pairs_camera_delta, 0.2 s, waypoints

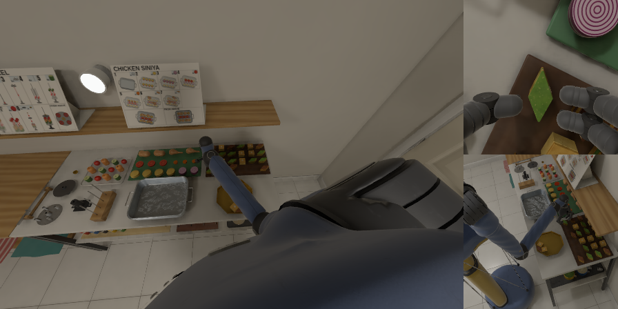R -146 99 1072, 0 62 78, -44 -70 56, 38, tips 0 -31 159, 15 30 160, -15 29 160. Base. Head -29 52. Camera 950, 0 -62 -79

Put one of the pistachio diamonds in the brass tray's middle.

position x=+0 y=+2 z=+3 rotation rx=+0.1 ry=+0.0 rz=+0.1 grip=-6 thumb thumb_x=+0 thumb_y=+4 thumb_z=+0 index index_x=+0 index_y=-3 index_z=+0 middle middle_x=+0 middle_y=-3 middle_z=+0 | base forward=+0 left=+0 turn_left=+0.0 | head pan=+0.1 tilt=+0.0
